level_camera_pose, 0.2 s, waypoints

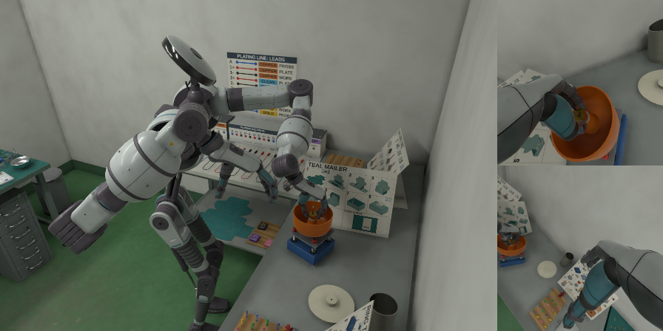R -29 553 790, 1 100 0, 99 -1 -10, 119, tips 21 -14 152, 30 130 154, 6 130 155. L 234 925 1166, 0 100 0, -100 0 3, 22, tips 20 -38 152, 34 -83 154, 8 -80 154. Base. Camera 1127, -2 51 86, 100 3 0
R493638448501600500599499490119t500500500i500500500m500500500 L558731542500600500400500503022t500500500i500500500m500500500 B500500500

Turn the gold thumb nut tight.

R493638447501600500599499490119 L559731541500600499414500551007t505472489i498512497m500516494
